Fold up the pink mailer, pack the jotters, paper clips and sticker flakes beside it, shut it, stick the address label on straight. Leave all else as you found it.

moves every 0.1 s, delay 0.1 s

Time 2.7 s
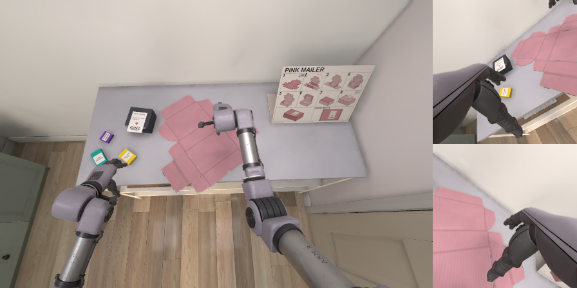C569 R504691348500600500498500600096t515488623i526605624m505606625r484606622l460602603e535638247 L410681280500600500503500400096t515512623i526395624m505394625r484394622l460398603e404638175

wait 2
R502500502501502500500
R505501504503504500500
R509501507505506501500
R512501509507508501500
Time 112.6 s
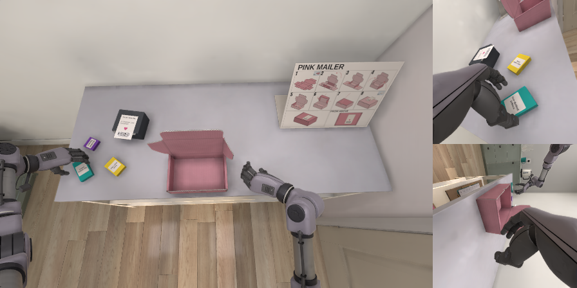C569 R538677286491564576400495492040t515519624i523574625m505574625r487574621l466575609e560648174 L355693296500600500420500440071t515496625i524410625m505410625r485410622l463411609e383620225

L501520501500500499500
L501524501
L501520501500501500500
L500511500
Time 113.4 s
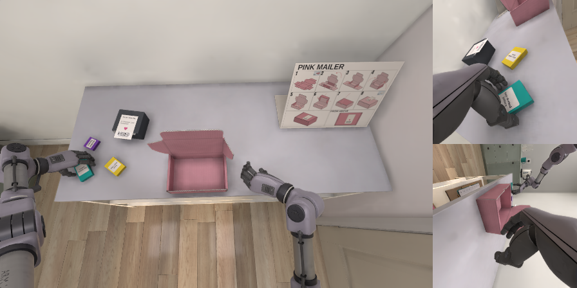C569 R538677286491564576400495492040t515519624i523574625m505574625r487574621l466575609e560648174 L356703296500600500419500441071t515496625i524410625m505410625r485410622l463411609e388619237

Lt500496500i500505500m500505500r500505500l501504500
Lm500505500l501504500
Li500505500m500505500r500505500l500501499
Lt500497500i500505500m500505500r500505500l500498498
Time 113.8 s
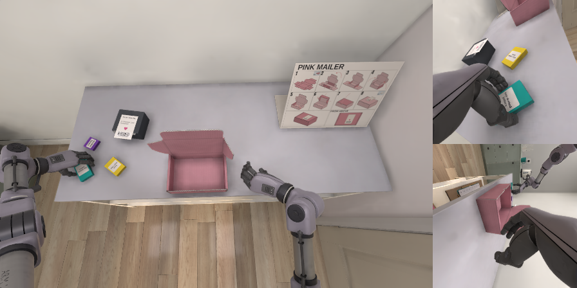C569 R538677286491564576400495492040t515519624i523574625m505574625r487574621l466575609e560648174 L356703296500600500419500441062t515493625i524415625m505416625r486415622l465419611e388619237

Lt500497500i500505500m500505500r500505500
Lt500496500i500505500m500505500r500505500
Lt500496500i500505500m500505500r500505500l500502499
Lt500496500i500505500m500505500r500505500l501505500
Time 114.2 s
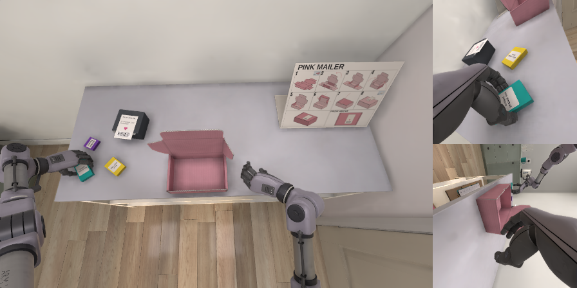C569 R538677286491564576400495492040t515519624i523574625m505574625r487574621l466575609e560648174 L356703296500600500419500441053t515489625i523421625m505422625r486422622l464417609e388619237

Lt500501500i500505500m500501500r500505500l501506500
Lt500497500i500501500r500505500l501507500
Lt500491499i500502499m500501499r500501500l501506500
Lt501484498i500504499m500503499r500501500
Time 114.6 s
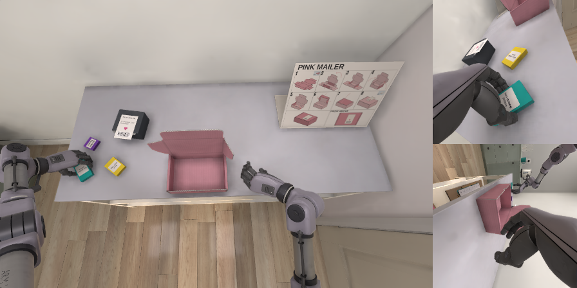C569 R538677286491564576400495492040t515519624i523574625m505574625r487574621l466575609e560648174 L356703296500600500419500441051t515490625i523423625m505423625r487425622l466426609e388619237

Li500505499
Lt500486498i499508499m500505499l500501500
Lt500487499r500503499l500502500
hold
hold
